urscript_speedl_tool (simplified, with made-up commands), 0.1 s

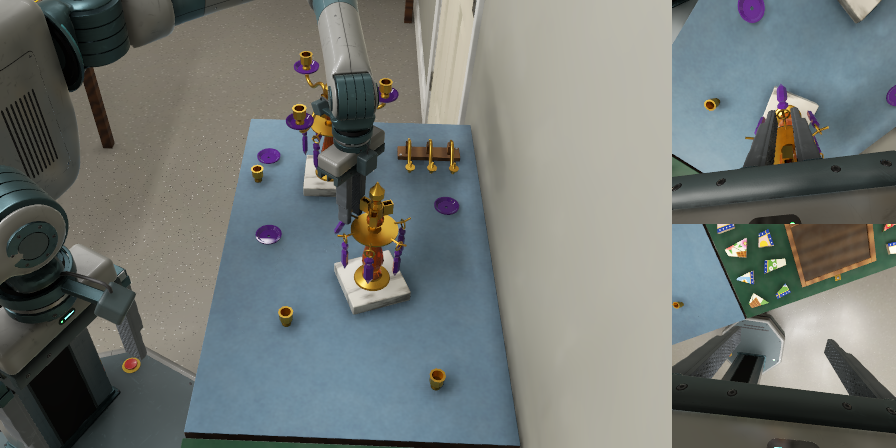R -258 641 383, 0 100 0, -50 0 -87, 128. L 30 901 928, 0 100 0, 66 0 76, 21. Base. Camera 1821, 0 71 71, 100 0 0

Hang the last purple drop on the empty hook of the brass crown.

right: speedl(in_tool([0.000, 0.000, 0.000, 0.00, 0.00, 0.00]), a=5)
right: rq_move(0)
left: speedl(in_tool([0.000, 0.000, 0.000, 0.00, 0.00, 0.00]), a=5)
left: rq_move(215)
set_base([0.000, 0.000, 0.00])
